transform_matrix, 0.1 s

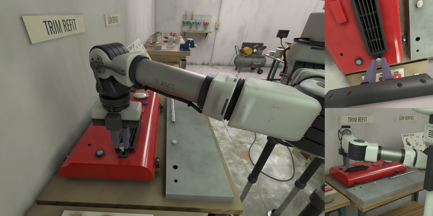R 773 191 964, 0 1 -100, -100 -5 0, 15. Base. Camera 643 512 1275, 6 -86 -51, -100 -8 3
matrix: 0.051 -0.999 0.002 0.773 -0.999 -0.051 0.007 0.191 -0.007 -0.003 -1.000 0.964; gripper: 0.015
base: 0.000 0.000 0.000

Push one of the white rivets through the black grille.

matrix: 0.051 -0.999 0.002 0.772 -0.999 -0.051 0.007 0.191 -0.007 -0.002 -1.000 0.960; gripper: 0.000
